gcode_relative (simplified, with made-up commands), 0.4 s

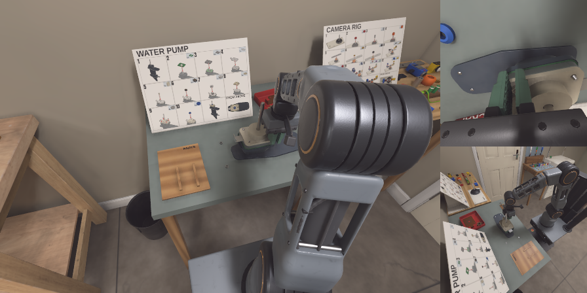R 430 -140 97, 2 2 -100, 4 100 2, 9. Base. Head -14 49. Camera 15 148 590, 64 -16 -75, -25 -97 0

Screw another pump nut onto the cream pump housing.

G91 G1 X0.2 Y2.3 Z0.1 A0.2 B0.1 C-9.7 S24.1
